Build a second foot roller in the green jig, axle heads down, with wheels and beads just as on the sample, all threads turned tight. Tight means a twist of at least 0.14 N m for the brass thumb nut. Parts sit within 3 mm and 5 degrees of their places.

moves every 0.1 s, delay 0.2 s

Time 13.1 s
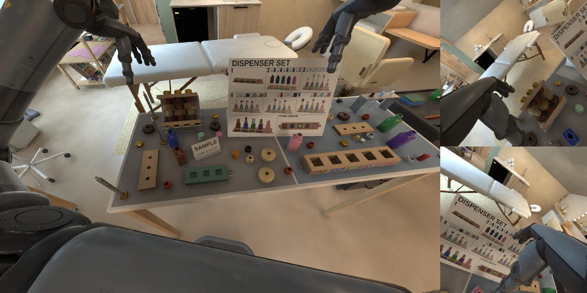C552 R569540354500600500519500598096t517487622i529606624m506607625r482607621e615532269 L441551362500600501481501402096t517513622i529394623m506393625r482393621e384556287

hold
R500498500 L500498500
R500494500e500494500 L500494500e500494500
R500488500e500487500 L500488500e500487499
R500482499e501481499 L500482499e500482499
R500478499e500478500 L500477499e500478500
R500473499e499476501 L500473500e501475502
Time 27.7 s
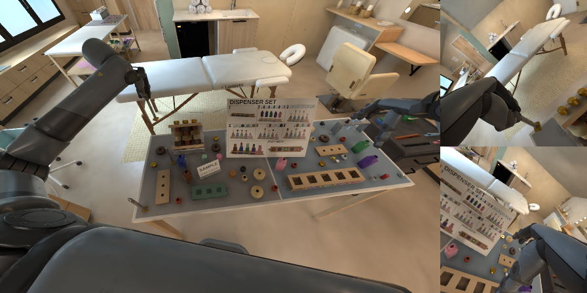C552 R616583330500600500510500600096t517487622i529606623m506607625r482607621e620583230 L423587391500600502500502400000t518464623i524452623m506445626r487453621e388570288

L537486488500513500500
L544492486499516499500e505498508
L548496484499517499500
L551497483500518500500
L551498483500518500500
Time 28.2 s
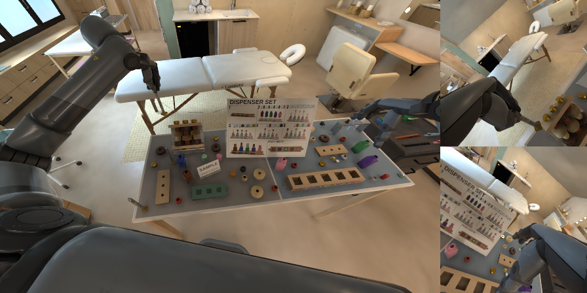C552 R616583330500600500510500600096t517487622i529606623m506607625r482607621e620583230 L442578384500600501476501403000t518464623i524452623m506445626r487453621e390569293

L552497483500518499500
L552498483500519499500
L551498483500519500500
L550499482500518500500
L549501481500517499500
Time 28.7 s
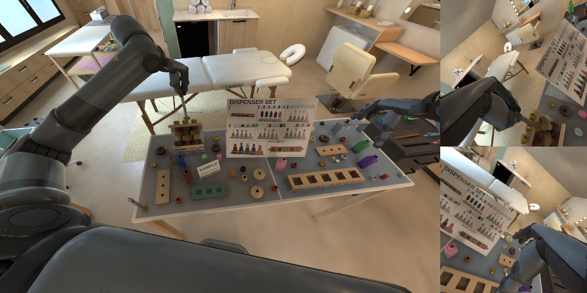C552 R616583330500600500510500600096t517487622i529606623m506607625r482607621e620583230 L471577375500600501444501417000t518464623i524452623m506445626r487453621e398571301

L548503479500517499500
L547504478500517500500
L546506476500517500500
L544509474500516499500
L543511472500515499500
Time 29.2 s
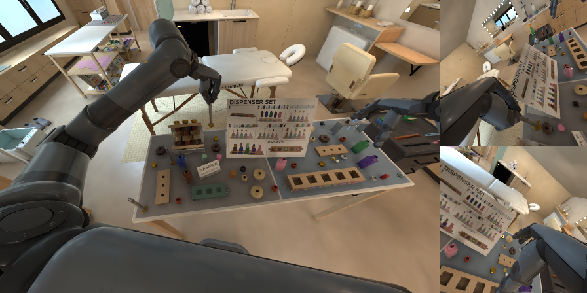C552 R616583330500600500510500600096t517487622i529606623m506607625r482607621e620583230 L500579362500600502418501442000t518464623i524452623m506445626r487453621e410574309

L542512471500515500500
L541515469500515500500
L540516468500514499500
L539517468500514499500t499490497i500503499m500511495
L538518467499514500500
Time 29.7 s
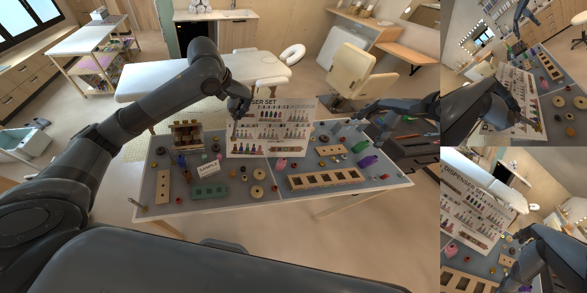C552 R616583330500600500510500600096t517487622i529606623m506607625r482607621e620583230 L523587345501600502405501468000t518464623i524452623m506445626r487453621e422578313

L539518467499514500500
L539518467500514499500
L539518467500514499500
L538518467500514499500
L538518467500514500500
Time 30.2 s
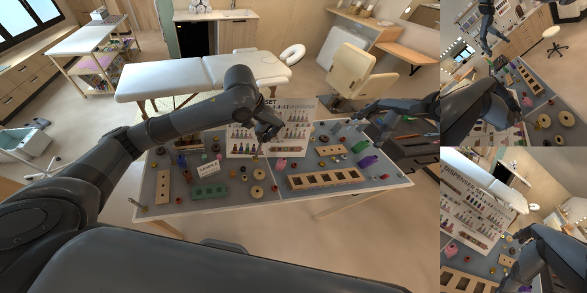C552 R616583330500600500510500600096t517487622i529606623m506607625r482607621e620583230 L544598327501600501400501494000t518465623i524452623m506445626r487453621e437583315

L538518467500514500500
L539517467500514499500
L538518468500513499500
L537517469501513499500
L534516471500512499500
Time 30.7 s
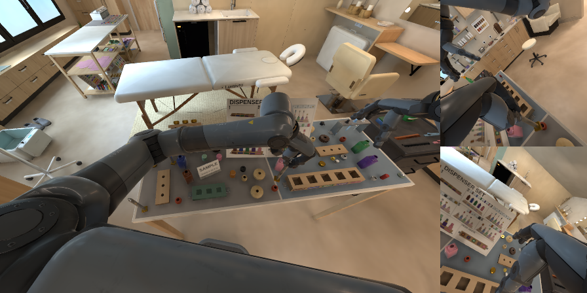C552 R616583330500600500510500600096t517487622i529606623m506607625r482607621e620583230 L564607310501600500402501518000t518465623i524452623m506445626r487453621e456584314

L525511478500509499500
L515507487500506500500
L507502494
hold
L499499501500500499500
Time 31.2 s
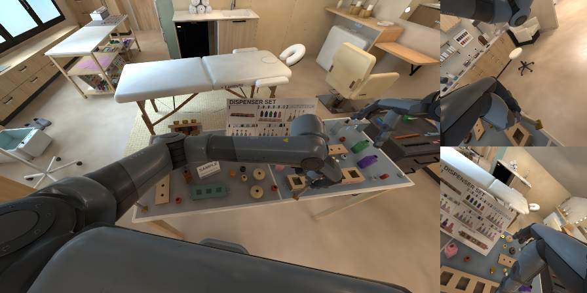C552 R616583330500600500510500600096t517487622i529606623m506607625r482607621e620583230 L578614298501600500406500535000t518465624i524453623m506445626r487453621e468584312

hold
hold
B500500501
B498500507
B496500519
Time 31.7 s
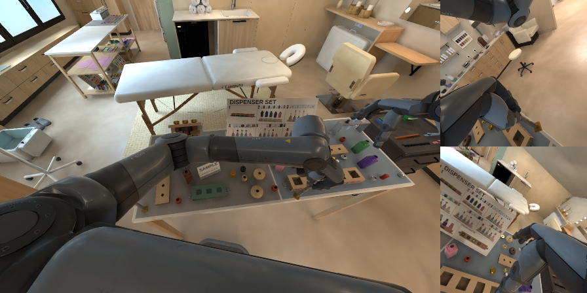C552 R616583330500600500510500600096t517487622i529606623m506607625r482607621e620583230 L578614298501600500406501535000t518465624i524453623m506445626r487453621e468584311

L498499500 B493500534
R497499500 B489500547
B486499557
R497499500 L498499499 B485499565
B484499570
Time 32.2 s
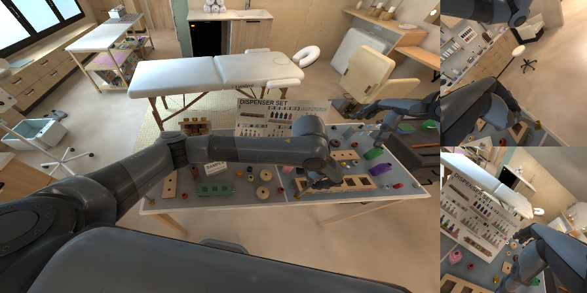C552 R616583330500600500510500600096t517487622i529606623m506607625r482607621e619584232 L577614299501600500406501535000t518465624i524453623m506445626r487453621e465584310

R500499500500499500500 B483499573
L500499500500499500500 B483499574
B484499572
B484499568
B486499561
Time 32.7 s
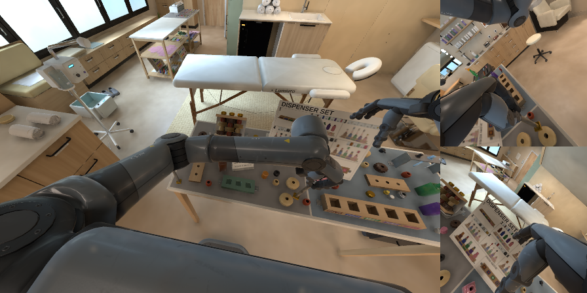C552 R616583330500600500509500600096t517487622i529606623m506607625r482607621e619583233 L577614299501600500406501535000t518465624i524453623m506445626r487453621e465584310

B488499551
B491499539
R502501499 Lt498490497m500511494 B494500526
R502501499500501500500 L501500499 B497500513
R502501499 L502500499500501500500 B499500509
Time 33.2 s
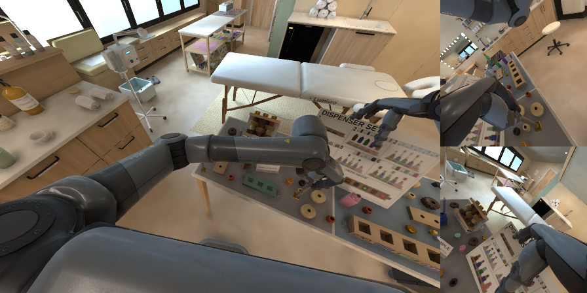C552 R616583330500600500509500600096t517487622i529606623m506607625r482607621e620583231 L578614299502600500406501535000t518465623i524453623m506445626r487453621e468584312

R501500499 B500500520
R499500501 B500500538
L497499502 B500500553
B500500556
B500500548
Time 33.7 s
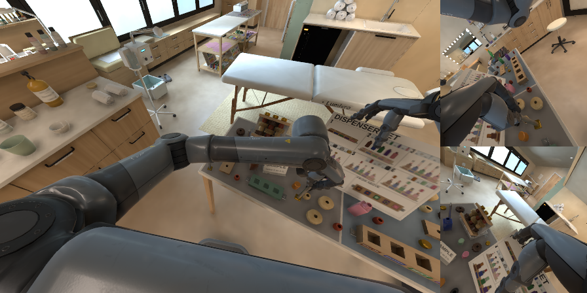C552 R616583330500600500510500600096t517487622i529606623m506607625r482607621e618584234 L577614299501600500406501535000t517465624i523453623m506446626r487453621e464584311

R500499499 B500500533
B500500514
R504500496 L503500497
hold
hold
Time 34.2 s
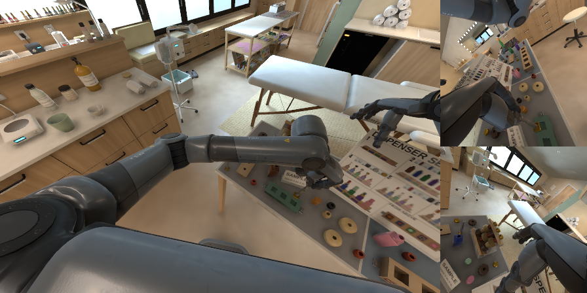C552 R616583330500600500510500600096t517487622i529606623m506607625r482607621e620583230 L578614299502600500406502535000t517465624i523453623m506446626r487453621e467584311

R498499501
hold
hold
hold
L501499499
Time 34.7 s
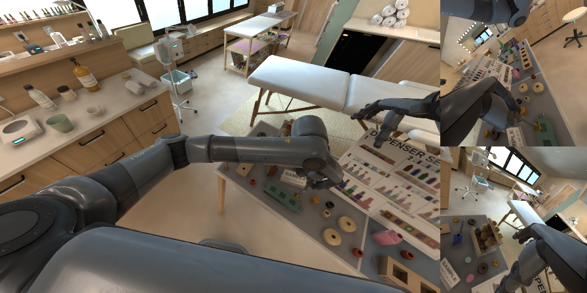C552 R616583330500600500510500600096t517487622i529606623m506607625r482607621e620583230 L578614298502600500406501535000t517465624i523453623m506446626r487453621e468584311

hold
L499501500
L499510500
L499519500
L500519499
